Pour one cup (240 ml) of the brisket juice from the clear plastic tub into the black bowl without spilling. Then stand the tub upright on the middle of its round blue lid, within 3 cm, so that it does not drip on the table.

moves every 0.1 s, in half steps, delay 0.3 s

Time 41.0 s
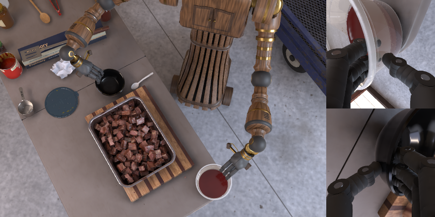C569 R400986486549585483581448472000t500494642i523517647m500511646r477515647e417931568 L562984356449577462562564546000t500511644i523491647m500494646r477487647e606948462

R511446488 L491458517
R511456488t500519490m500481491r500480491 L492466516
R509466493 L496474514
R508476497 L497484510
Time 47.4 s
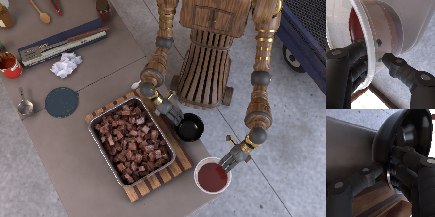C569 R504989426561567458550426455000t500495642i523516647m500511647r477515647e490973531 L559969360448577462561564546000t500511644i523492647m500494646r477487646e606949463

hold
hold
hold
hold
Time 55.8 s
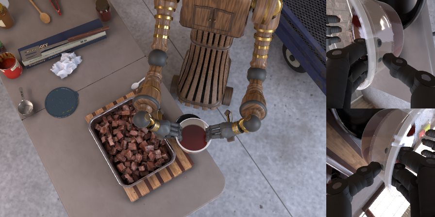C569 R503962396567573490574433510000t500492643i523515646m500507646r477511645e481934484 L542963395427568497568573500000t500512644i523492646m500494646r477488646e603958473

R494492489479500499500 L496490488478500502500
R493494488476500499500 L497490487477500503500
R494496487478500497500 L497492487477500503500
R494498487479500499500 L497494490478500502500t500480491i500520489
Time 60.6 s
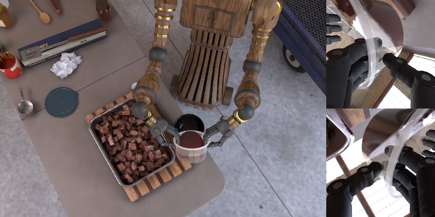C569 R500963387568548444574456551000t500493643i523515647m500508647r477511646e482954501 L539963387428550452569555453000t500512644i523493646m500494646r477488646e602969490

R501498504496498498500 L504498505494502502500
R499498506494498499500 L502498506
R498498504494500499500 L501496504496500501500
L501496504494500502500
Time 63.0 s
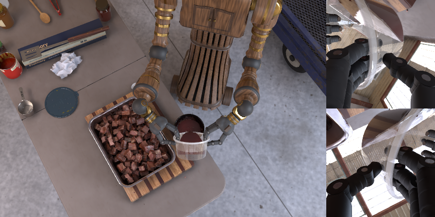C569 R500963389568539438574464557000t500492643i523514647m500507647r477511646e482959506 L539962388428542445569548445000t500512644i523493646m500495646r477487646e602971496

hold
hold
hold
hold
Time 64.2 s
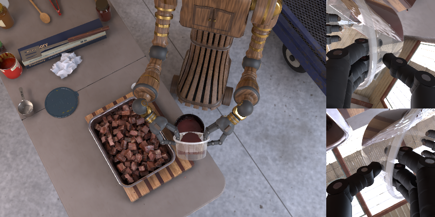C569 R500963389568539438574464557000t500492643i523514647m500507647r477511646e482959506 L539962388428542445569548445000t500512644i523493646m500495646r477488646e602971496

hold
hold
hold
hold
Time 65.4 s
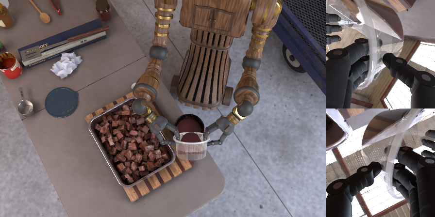C569 R500963389568540438574464557000t500492643i523514647m500507647r477511646e482959506 L539962388428542445569548446000t500512644i523493646m500495646r477488646e602971496

hold
hold
hold
hold
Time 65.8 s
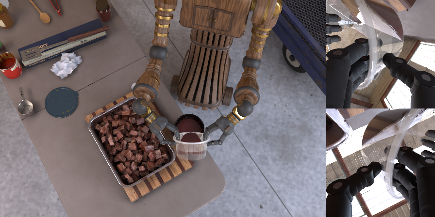C569 R500963389568540438574464557000t500492643i523514647m500507647r477511646e482959506 L539962388428542445569548446000t500512644i523493646m500495646r477488646e602971496

Rt500516493i500483491
hold
hold
hold
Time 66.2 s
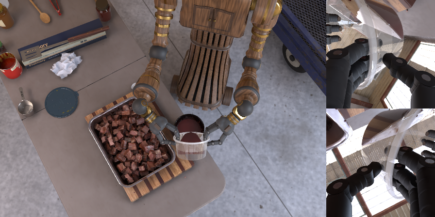C569 R500963389568540438574464557000t500492643i523514647m500507647r477511646e482959506 L539962388428542445569548446000t500512644i523493646m500495646r477488646e602971496

hold
hold
hold
hold
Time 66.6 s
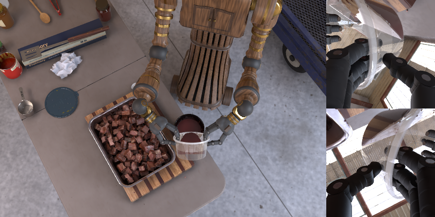C569 R500963389568539438574464557000t500492643i523514646m500507647r477511646e482959506 L539962388428542445569548446000t500512644i523493646m500495646r477488646e602971496

hold
hold
hold
hold
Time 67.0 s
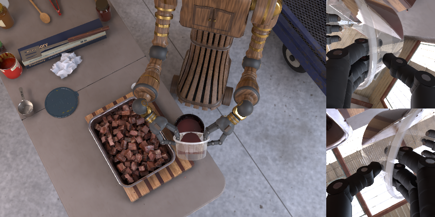C569 R500963389568539438574464557000t500492643i523514646m500507647r477511646e482959506 L539962388428542445569548446000t500512644i523493646m500495646r477488646e602971496

hold
hold
hold
hold
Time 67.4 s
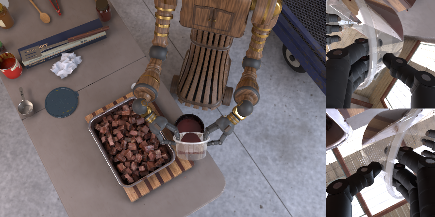C569 R500963389568539438574464557000t500492643i523514646m500507647r477511646e482959506 L539962388428542445569548446000t500512644i523493646m500495646r477488646e602971496

R498498501502500499500 L503498500501502502500
R500500500504500499500 L502500499504502502500
R500500497508498501500 L503500498507502502500
R499500496513498500500 L502500496511502501500
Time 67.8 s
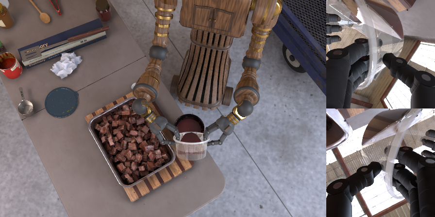C569 R500963389568539438574464557000t500492643i523514646m500507647r477511646e482959506 L539962388428542445569548446000t500512644i523493646m500495646r477488646e602971496

R498498494517498499500 L502498493517502502500
R499498493522498498500 L501498492521502501500
R498496491523500500500 L501496492521502501500
R499494493523500500500 L502494493522502503500
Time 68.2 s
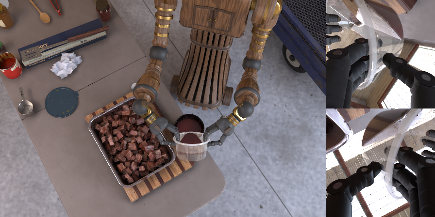C569 R500963388567543440574461555000t500492643i523514646m500507646r477511646e482957504 L539962388428545448569551448000t500512644i523493646m500495646r477488646e602970494

R500492497522498498500m500479489r500481490 L503492498522502503500
R500490500522498498500 L503490500521502501500
R498488504523500500500 L502488503521502501500
R498488504523500500500 L501488504522502503500
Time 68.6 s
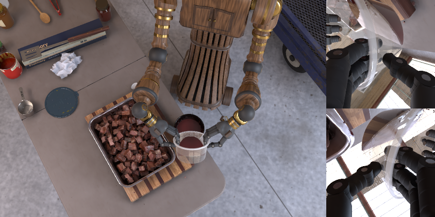C569 R500963387567552448574452547000t500492643i523514646m500507646r477511646e482952498 L539963386427553456569558457000t500512644i523493646m500495646r477488646e602967487

R499488508523498500500 L502490509522502503500
R500490513524498499500 L504492512522502503500
R502492516524500499500 L505492516522502503500
R502494516523500500500 L506496518522502503500i500520488r500521488
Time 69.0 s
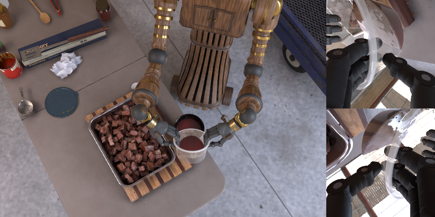C569 R500961387567560457574445539000t500492643i523514646m500507647r477511646e481946493 L539961386427560466569565467000t500512644i523493646m500495646r477488646e601963481

R504498518523500500500 L508498517522502503500
R504498515522500498500 L507500515522502503500
R504500515522500498500 L507502515522502503500
R502502516522498498500 L507502515521502504500
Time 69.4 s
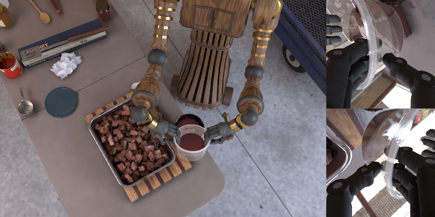C569 R501960390567567468574439529000t500492643i523514646m500507647r477511646e481942490 L540960389427565477569569478000t500512644i523493646m500495646r477488646e602961477

R504502515520498499500 L507504515518500503500
R503502513518500501500 L506504513517500502500
R502502512516500500500 L506502511515502503500
R500502510514500499500 L505502509515502503500
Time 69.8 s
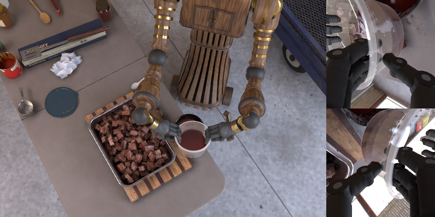C569 R502961394567571481574435518000t500492643i523514646m500507647r477511646e481937486 L541961393427567489568572491000t500512644i523493646m500495646r477488646e603959474

R501502507512500498500 L503502508512500503500
R499502506510500497500 L503502508510500503500
R498502507509500498500 L502500506507502502500
Ri500483492m500479487r500481489 L502500506505502503500
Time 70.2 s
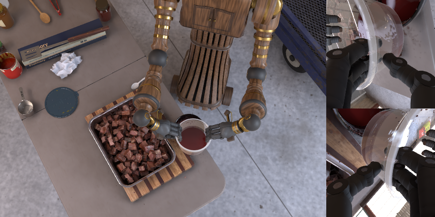C569 R503962396567574488574434511000t500492643i523514646m500507647r477511646e482935485 L542962395427568496568573498000t500512644i523493646m500495646r477488646e603958473

R498500504504500499500
L502500503502500503500
hold
hold
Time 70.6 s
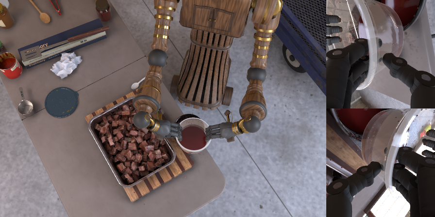C569 R503963397567574492574434507000t500492643i523514646m500507647r477511646e481934484 L542963396427568500568573503000t500512644i523492646m500495646r477488646e603957472

L501496502
hold
hold
L501498502
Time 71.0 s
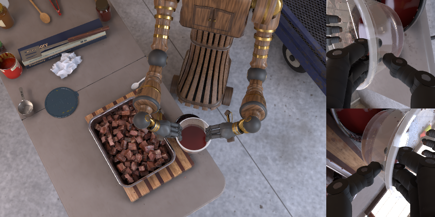C569 R503963397567574493574434506000t500492643i523514646m500507646r477511646e482933484 L542963396427568501568573504000t500512644i523492646m500495646r477488646e603957472

L501500502500500500500t500482493i500517491m500512494r500518491
Lt500492497i500508496m500505497r500508496
Lt500501500i500499500m500499500r500499500
Lt500502500i500498500m500498500r500498500
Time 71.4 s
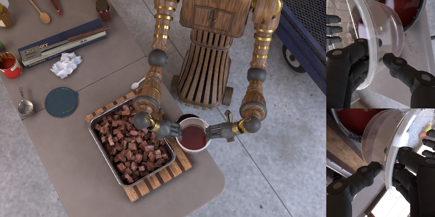C569 R503963397567574493574434506000t500492643i523514646m500507646r477511646e482933484 L542963396427568501568573504000t500512644i523492646m500495646r477488646e603957472

Lt500504500i500498500m500498500r500498500
Lt500505500i500497499m500497499r500497499
Lt500513500i500487499m500487499r500490499
Lt500516501i500480499m500480500r500483500
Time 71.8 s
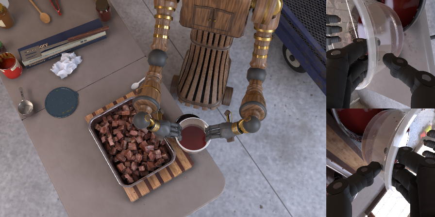C569 R503963397567574493575434506000t500492643i523514646m500507646r477511646e481933484 L542963396427569501569573504002t500512644i523490647m500492646r477485646e603957472

Lt500512501m500482500r500484500
Li500492500m500490500r500491500
Rt500518491m500480488 Li500499500m500497500r500498500
Lr500502500
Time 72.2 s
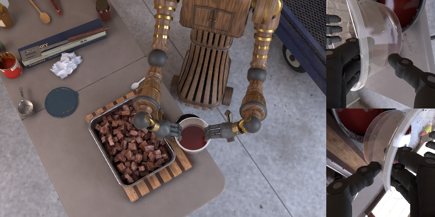C569 R502963397567574493575434506000t500491644i523514646m500506646r477510645e481933484 L542963396427568501568573504023t500522644i523479646m500481646r477476646e603957472

Lm500500501r500502501
hold
hold
hold
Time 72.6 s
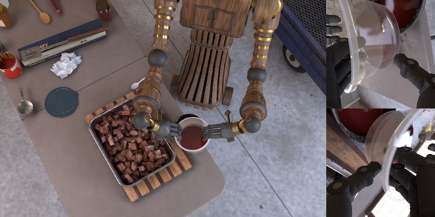C569 R502963397567574493574433506000t500491644i523513646m500506646r477509645e481933484 L542963396427568501568573504039t500529645i523471646m500472646r477468646e603957472

hold
hold
hold
L501494502
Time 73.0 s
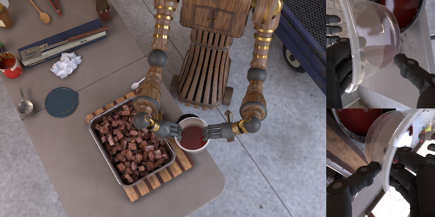C569 R502963397567574493574433506000t500491644i523513646m500506646r477509645e481933484 L542963396427568501568573504039t500529645i523471646m500472647r477469647e603957472

L501486502
L507472502
L512460503r500501500
L534460501r500503500
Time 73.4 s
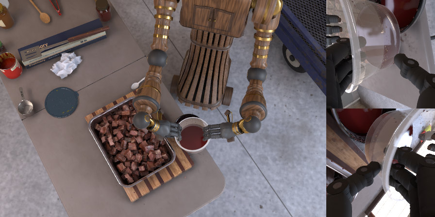C569 R502963397567574493574433506000t500491644i523513646m500506646r477509645e481933484 L542963396427568501568573504039t500529645i523471646m500472647r477469647e603957472

Rr500484491 L561468500500498500500
L583478505500488500500r500504499
L593488511500478500500
L594492515500470500500r500501500
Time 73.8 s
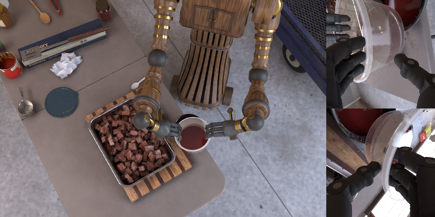C569 R503963397567574493574433506000t500491644i523513646m500506646r477509645e481933484 L545956396427568501568573504039t500529645i523471646m500472647r477469647e606955470

L588494517500468500500
L576496516500470500500
L567496513500472500500
L549496510500480500500
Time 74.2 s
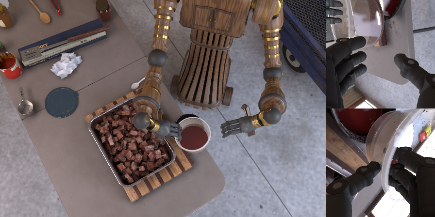C569 R503963397567574493574433506000t500491644i523513646m500506646r477509645e481933484 L565953397428569490567573514039t500529645i523471646m500472647r477472646e627957474

L529498508500488503500
L514500504
L504498502500498500500
hold
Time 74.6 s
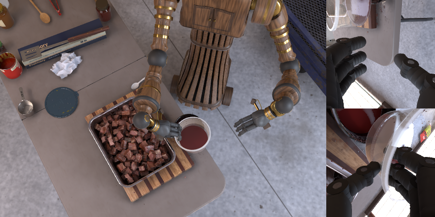C569 R503963397567574493574433506000t500491644i523513646m500506646r477509645e481933484 L580952400432569475563573528039t500529645i523471646m500472647r477472647e649955484

hold
hold
hold
hold
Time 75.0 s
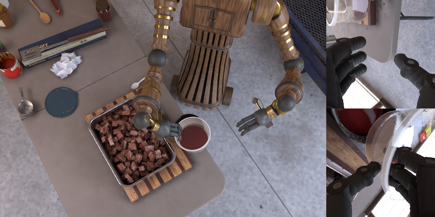C569 R502963397567574493574433506000t500491644i523513646m500506646r477509645e481933484 L581952400432568473562573529039t500529645i523471646m500472647r477472647e650954484

L498502501
hold
hold
hold
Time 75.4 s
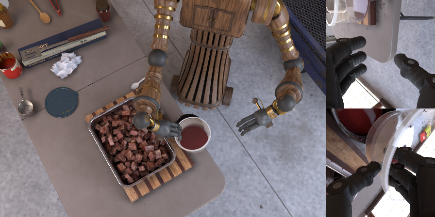C569 R503963397567574493574433506000t500491644i523513646m500506646r477509645e481933484 L581952400432568474562573529039t500529645i523471646m500472647r477472647e650954484

R497492500
R493486498500500500500
R487478493501504504500
R480468488502506506500
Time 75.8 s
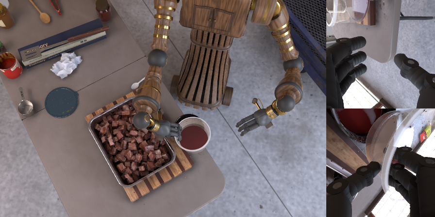C569 R503963397567574493574433506000t500491644i523513646m500506646r477509645e481933484 L581952400432568474562573529039t500529645i523471646m500472647r477472647e650955484

R469458484503508508500
R458452482502510509500
R444450484502514509500
R428452486505518509500t500519491r500485492
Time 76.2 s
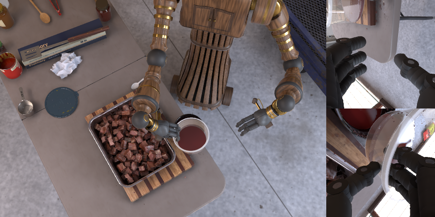C569 R500959395564576493577436503000t500491644i523513646m500506646r477509645e480930482 L581952400432568474562573529039t500529645i523471646m500472647r477472647e650955484

R413460490503522508500
R403468497502524506500
R397478508502524503500
R396488517503522500500
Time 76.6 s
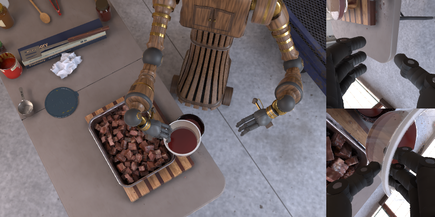C569 R487949391557581489581442493000t500491644i523513646m500506646r477509645e475921479 L581952400432568474562573529039t500529645i523471646m500472647r477472647e650955484

R397494525502522499500
R398496530500522497500
R401498536500520497500
R401498540500518497500
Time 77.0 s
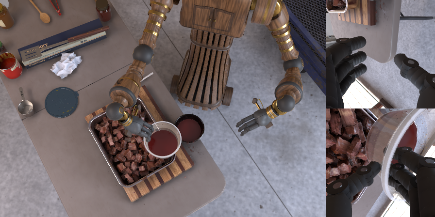C569 R465944392552583481580445477000t500491644i523513646m500506646r477509645e464918481 L581952400432568474562573529039t500529645i523471646m500472647r477472647e650955484

R404498543499518498500
R405498547499518498500
R407494551500518500500
R410494554502518499500
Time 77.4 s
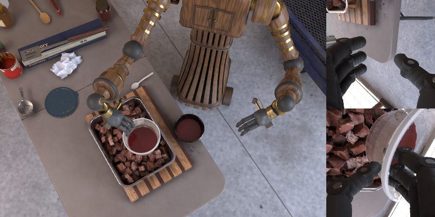C569 R440944401549583473574444464000t500491644i523513646m500506646r477509645e448921491 L581952400432568474562573529039t500529645i523471646m500472647r477472647e650955484

R412492557500518497500
R412492560499518498500
R413492561500518500500
R415494563500516500500
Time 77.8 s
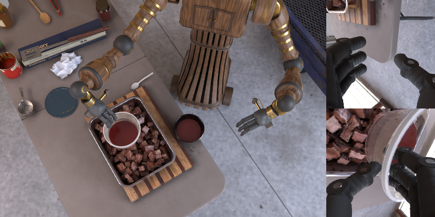C569 R422944410545583467569444454000t500491644i523513646m500506646r477509645e440922498 L581952400432568474562573529039t500529645i523471646m500472647r477472647e650955484

R416496564500518500500
R418500568500518500500
R422504569500518500500
R422508569500520500500
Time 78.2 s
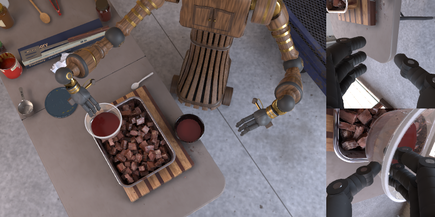C569 R403943423540583462563444445000t500491644i523513646m500506646r477509645e429922510 L581952400432568474562573529039t500529645i523471646m500472647r477472647e650955484

R424512571500520500500
R425518573500520500500
R428526573498522501500
R432534572497522500500
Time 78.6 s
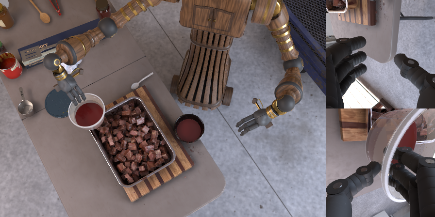C569 R385944438534584457554445436000t500491644i523513646m500506646r477509645e421922523 L581952400432568474562573529039t500529645i523471646m500472647r477472647e650955484

R435542569499522498500
R438546567499522498500
R444552565498522501500
R450554560498520501500
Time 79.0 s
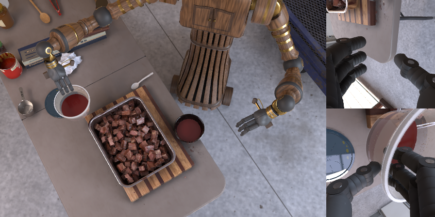C569 R367952456525583451542445428000t500491644i523513646m500506646r477509645e414922542 L581952400432568474562573529039t500529645i523471646m500472647r477472647e650955484

R460552552497518500500
R466548545497518500500
R473544537500516500500
R481538531500514500500t500520490i500485493m500480488r500486493
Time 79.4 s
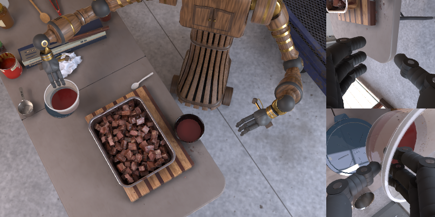C569 R356962468518583448531445423000t500491644i523513646m500506646r477509645e412922552 L581952400432568474562573529039t500529645i523471646m500472647r477472647e650955484

R487532523500512500500
R491524517500508500500
R493514511498506501500
R497508505
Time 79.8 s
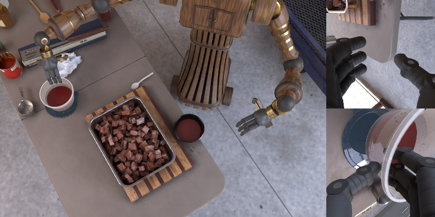C569 R350973476511583446521445420000t500491644i523513646m500506646r477509645e412922559 L581952400432568474562573529039t500529645i523471646m500472647r477472647e650955484

hold
hold
hold
hold
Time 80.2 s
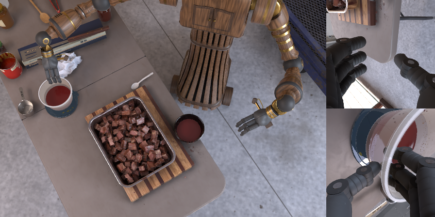C569 R348977479508583445518445418000t500491644i523513646m500506646r477509645e412923561 L581952400432568474562573529039t500529645i523471646m500472647r477472647e650955484

hold
hold
hold
R502502499
